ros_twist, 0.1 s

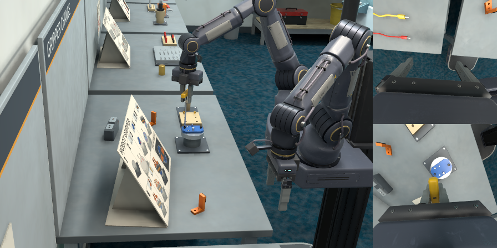R 497 -147 208, 0 0 -100, -87 49 0, 17. L 321 502 207, 0 0 -100, 0 -100 0, 110. Base. Camera 714 1537 921, -12 -89 -43, -99 11 5

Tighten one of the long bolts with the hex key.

right_twist: {linear: {x: -0.004, y: -0.001, z: 0.001}, angular: {x: -0.01, y: -0.01, z: 2.11}}
right_gripper: {position: 0.000}
left_twist: {linear: {x: 0.000, y: 0.000, z: 0.000}, angular: {x: 0.00, y: 0.00, z: 0.00}}
left_gripper: {position: 0.110}
cmd_vel: {linear: {x: 0.000, y: 0.000}, angular: {z: 0.00}}
